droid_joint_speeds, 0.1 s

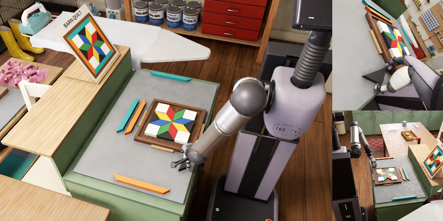R joints 132 0 -28 133 -13 -30 145, 217 -334 891, 0 0 -100, -91 -41 0, 53, tips 12 7 105, 20 73 105, 5 72 105, -8 34 55. Torso joints 798. Base. Camera 870 -234 1846, -67 -19 -71, -27 96 0

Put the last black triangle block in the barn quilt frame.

[-0.04, 0.00, 0.02, -0.03, 0.02, 0.01, 0.01, 0.34, 0.000, 0.000, 0.000, 0.000, 0.000, 0.000, 0.000, 0.000, 0.000, 0.000, 0.000, 0.000, 0.000, 0.000, 0.000, 0.00]
